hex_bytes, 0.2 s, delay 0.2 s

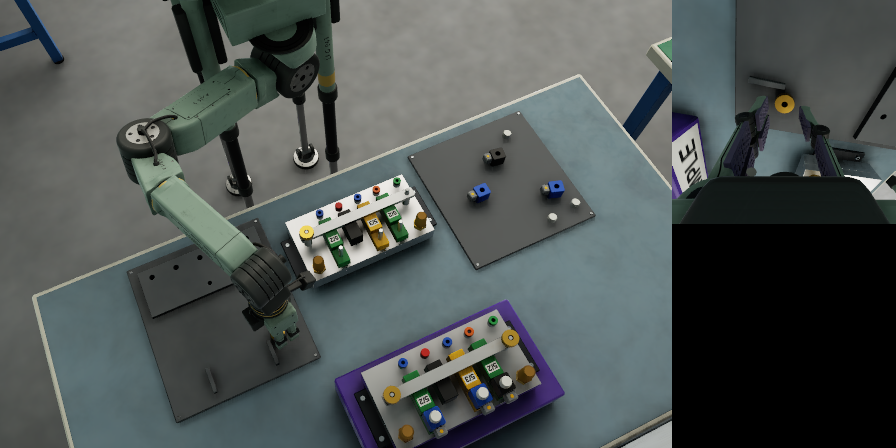R -130 1106 336, 0 100 0, -59 0 81, 39. Base. Camera 1149, -2 90 44, 100 2 0

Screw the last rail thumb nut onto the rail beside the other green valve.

7FE80987F800800800ABF800800800
